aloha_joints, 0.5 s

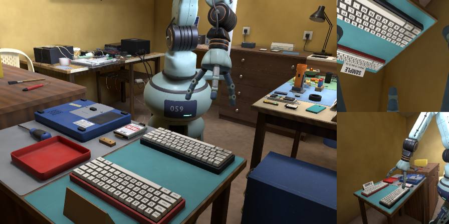R joints -15 8 130 -43 22 2, 422 57 996, 37 -13 -92, 60 79 13, 142, tips 0 -82 146, 71 41 147, -71 41 147. Torso joints 286. Base. Camera 1238 -121 1257, -93 5 -35, 5 100 3
[-0.262, 0.131, 2.262, -0.747, 0.382, 0.029, 1.00, 0.000, -0.082, 0.146, 0.071, 0.041, 0.147, -0.071, 0.041, 0.147, 0.286, 0.000, 0.000, 0.000]

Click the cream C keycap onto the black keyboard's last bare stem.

[-0.340, 0.069, 2.361, -1.150, 0.392, 0.721, 1.00, 0.000, -0.081, 0.147, 0.071, 0.041, 0.147, -0.071, 0.041, 0.147, 0.286, 0.000, 0.000, 0.000]
